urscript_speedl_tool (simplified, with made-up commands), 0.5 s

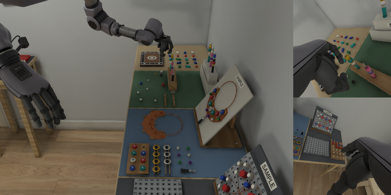R -275 403 551, 0 100 0, 87 0 -49, 96, tips 15 -12 123, 26 105 124, 5 106 125, -16 106 122, -40 102 103. L 101 625 1374, 2 100 3, -53 3 -85, 12, tips 15 -27 108, 23 -66 110, 5 -44 74, -11 -40 66, -27 -37 59. Base. Camera 777, -1 55 83, 100 1 0

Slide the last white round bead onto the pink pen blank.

right: speedl(in_tool([0.000, 0.000, 0.000, 0.00, 0.00, 0.00]), a=5)
right: rq_move(0)
right: set_thumb([0.000, 0.000, 0.000])
right: set_index([0.000, 0.000, 0.000])
right: set_middle([0.000, 0.000, 0.000])
right: set_ring([0.000, 0.000, 0.000])
right: set_little([0.000, 0.000, 0.000])
left: speedl(in_tool([-0.117, -0.078, 0.147, 0.00, 0.00, -0.08]), a=5)
left: rq_move(221)
left: set_thumb([0.000, 0.000, 0.000])
left: set_index([0.000, 0.000, 0.000])
left: set_middle([0.000, 0.000, 0.000])
left: set_ring([0.000, 0.000, 0.000])
left: set_little([0.000, 0.000, 0.000])
set_base([0.000, 0.000, 0.000])
